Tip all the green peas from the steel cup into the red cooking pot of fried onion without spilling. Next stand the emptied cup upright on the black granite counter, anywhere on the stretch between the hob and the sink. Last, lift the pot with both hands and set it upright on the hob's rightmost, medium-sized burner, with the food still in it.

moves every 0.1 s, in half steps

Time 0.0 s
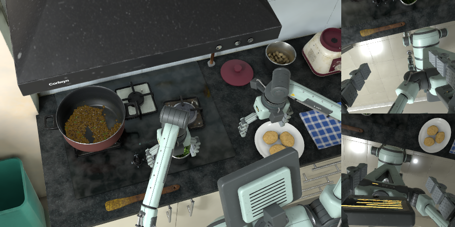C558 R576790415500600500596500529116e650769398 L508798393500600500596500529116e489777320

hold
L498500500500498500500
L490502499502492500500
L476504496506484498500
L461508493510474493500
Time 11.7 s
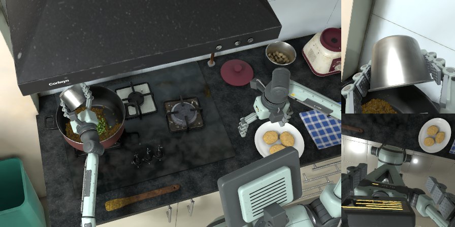C558 R576790415500600500596500529116e650769398 L418835475461500592575443532089e446853336

hold
hold
hold
hold
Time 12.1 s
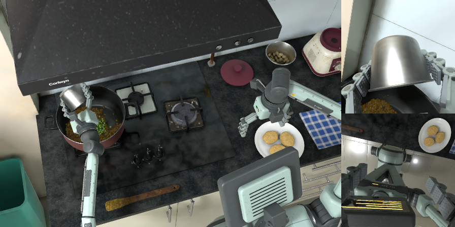C558 R576790415500600500596500529116e650769398 L418835475461500592575443532089e446853336

L502498498502500494500
L506498498503498484500
L508500495504496468500
L512500495504494454500e498490504
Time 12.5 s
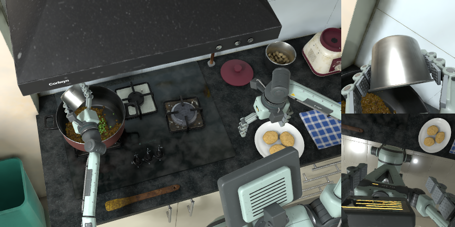C558 R576790415500600500596500529116e650769398 L420835474459505591563429532089e446853336

L514498495506492441500e499488508
L518498495507490435500
L519502492509490433500
L521502492509490431500
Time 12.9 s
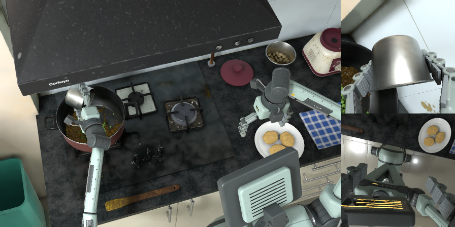C558 R576790415500600500596500529116e650769398 L424835473459521589517406530089e446851338

L536502497505490431500
L554500504503488432500
L581502508501486434500
Re500502500 L601504512497486432500e506486552
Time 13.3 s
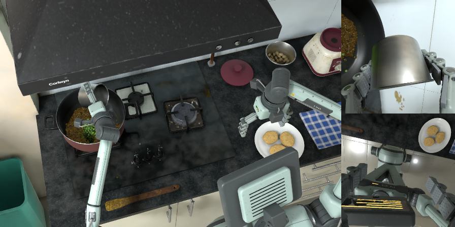C558 R576790415500600500596500529116e650769398 L438836474467540586464411528089e447850345

L614506515495486432500
L620504517495486432500
L620506519495486432500
L620506519495486434500
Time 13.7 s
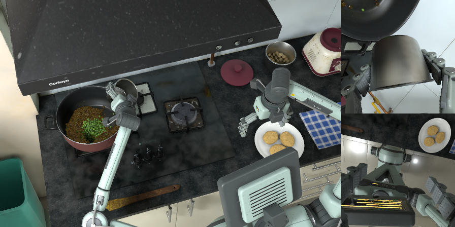C558 R576790415500600500596500529116e649769398 L465837478483557581422443524089e449848359

L622508519494494442500
L624512521490504453500
L624520523489518467500e520502549
L624526525490528481500
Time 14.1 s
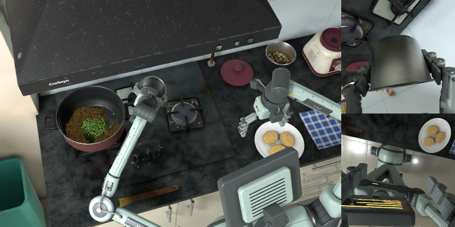C558 R576790415500600500596500529116e650769398 L493841482508565576410472533089e454848372

L624530525491536489500
L626532524489542493500
L626532524489542493500
L626532524492542495500
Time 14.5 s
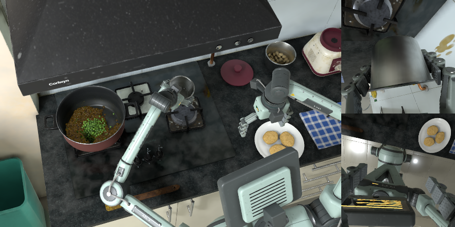C558 R576790415500600500596500529116e650769398 L521848488534569564423481561089e462850385

L626532524492542495500
L626532524490542495500
L626532522489542493500
L624532523491540493500
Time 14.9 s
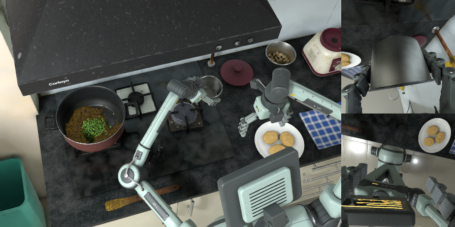C558 R576790415500600500596500529116e650769398 L549855493555572543447491584089e476853401

L622532523492540495500
L622532523492540495500
L616538521494534494500
L604546520494528496500
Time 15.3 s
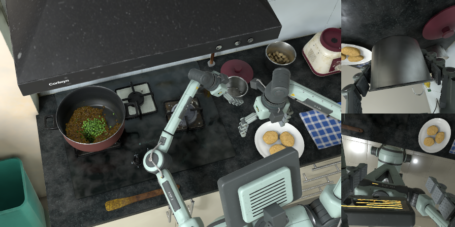C558 R576790415500600500596500529116e650769398 L576864498567571519474498596089e497854415

L586558517496518496500
L569570515500510498500
L551574512
L535570509500500500500
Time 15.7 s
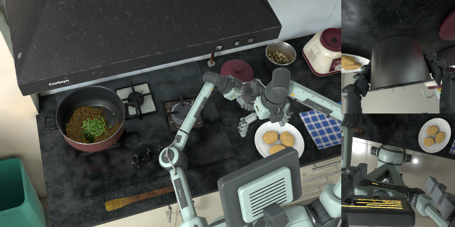C558 R576790415500600500596500529116e650769398 L591879501570571513481500598089e511859420

L518554505
L508540503
L502524502
L500514500500500500527
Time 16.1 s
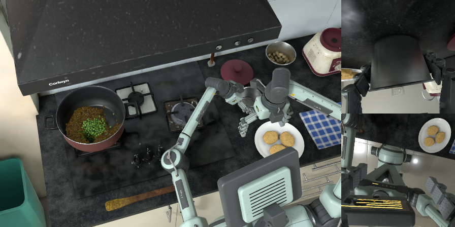C558 R576790415500600500596500529116e650769398 L593887502570571513481500598089e513864420

hold
hold
L500502500
hold
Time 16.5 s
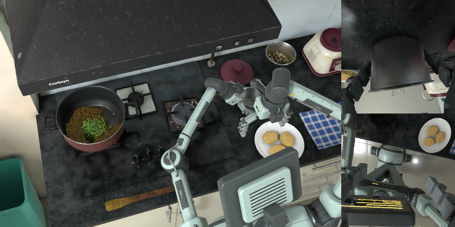C558 R576790415500600500596500529116e650769398 L593887501570571513481500598110e512864420

hold
L500500500
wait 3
L494492498
L486480497
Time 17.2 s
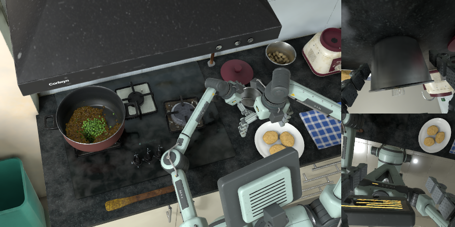C558 R576790415500600500596500529116e650769398 L592887501570571513481500598116e512864420

L473462494
L461446491500500502500
L445436488
L431436483500500504497
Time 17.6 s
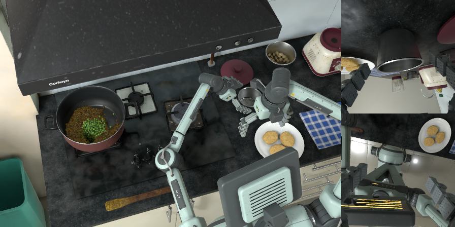C558 R576790415500600500596500529116e650769398 L584876499569571514481500598116e506859418

L416444478503498510500
L404454473503498516495
L393462468503498518500
R498500500 L387468465504496520500
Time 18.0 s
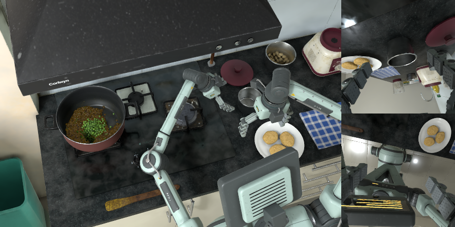C558 R576790415500600500596500529116e650769398 L563865494561577517479495598111e492852413

R492506505498504502500 L385470465504496520500
R483514511494508504497 L385470465504498520497
R466526525488516507500 L385470467504498520500
R449536536485524509495e478510526 L383468467504496522500
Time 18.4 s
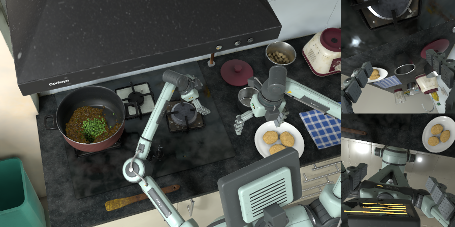C558 R572793418496600495597504523116e648770401 L537858486549585522477488597108e478847403

R437546543481530514500e474512532 L383470465504496522500
R429550546479532516500e475518540 L385468465504496522497
R428552550479534516500e475520544 L385468467502498522500
R426554552479534516497e477522544 L383470465502498520500
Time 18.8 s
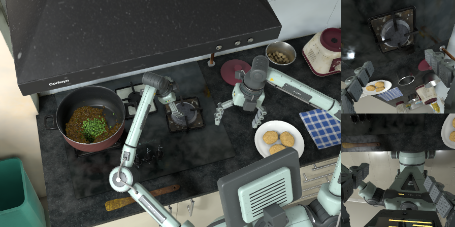C558 R557804428484597482599516497111e642774410 L511850478534590526477481595105e469841394

R426554550479534518500e479524542 L383470465504496520500
R426552550477536518500e479528542 L383470467504496522500
R428552552477536518500e479530542 L385474469502496524500e476460454
R426552552479534518497e479530542 L381482471498494526497e478456454
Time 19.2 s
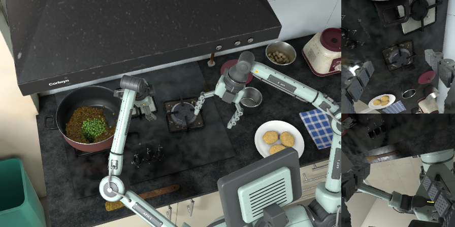C558 R541816439466590472591524467108e636780419 L485844470518594529478475594105e462834383

R426552550479534518500e479532540 L378490473496494526500
R426552552479536516500 L376496477494494529500
R426552552477536516500 L376500477492494531500
R426552552477536518497 L376498477492494531500
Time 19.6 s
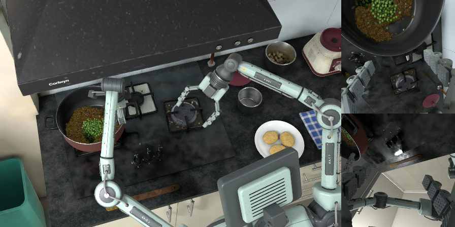C558 R524828450449580469576526441105e630788428 L457842465497597526480474594102e460829377

R428552552479536518500 L376500477492492531500
R428552552479536518500e474538530 L376500479492492531497
R426552552479536518500e470540528 L376500479492494533500
R426550552479534518497e468544529 L376500479494494533500
